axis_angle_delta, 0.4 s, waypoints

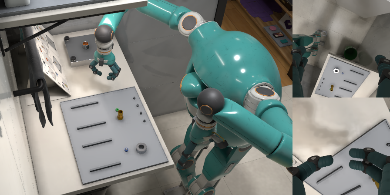R 401 -312 90, 0 -1 -100, -76 65 0, 26, tips 0 -22 129, 12 21 131, -12 21 131. L 339 320 319, -1 0 -100, 96 26 -1, 126, tips 0 75 145, 12 -74 147, -12 -74 147. Base. Camera 848 885 1350, -33 -59 -74, -90 42 6

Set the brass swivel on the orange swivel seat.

right position: 0.2 15.6 -1.4; rotation: 0.91 0.38 -0.16 0.3; gripper: 2.6; thumb: 0.0 0.0 0.0; index: 0.0 0.0 0.0; middle: 0.0 0.0 0.0
left position: 0.0 0.0 0.0
base: 0.0 0.0 0.0
